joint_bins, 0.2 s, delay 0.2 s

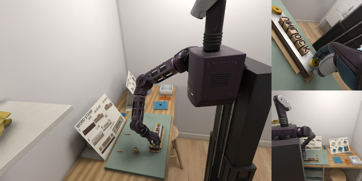R joints 62 22 -125 77 -76 64 46, 296 -122 68, 0 0 -100, -100 -8 0, 17, tips 12 26 104, 20 56 105, 5 55 105, -8 35 47, -18 35 43. Torso joints 888. Base. Camera 324 617 835, 6 -89 -45, -99 -1 -11

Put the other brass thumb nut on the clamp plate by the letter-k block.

124 141 136 131 137 114 148 6 128 131 127 128 127 128 128 127 127 128 128 128 128 129 128 128 128 128 128
